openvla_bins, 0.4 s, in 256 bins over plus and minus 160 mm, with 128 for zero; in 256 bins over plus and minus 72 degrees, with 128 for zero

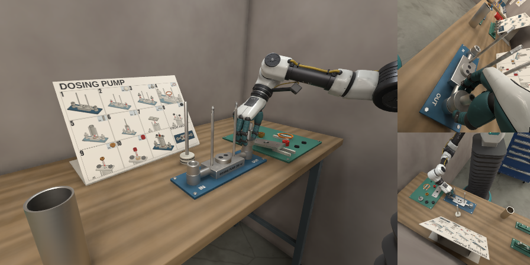R 162 22 661, -2 94 34, -77 20 -60, 36, tips 15 20 124, 24 71 126, 6 72 126, -10 42 56, -22 42 51. Base. Camera 1133, -1 -95 -33

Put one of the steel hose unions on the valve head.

128 129 128 129 165 141 58 128 128 128 128 128 128 128 128 128 128 128 128 128 128 128 128 128 128
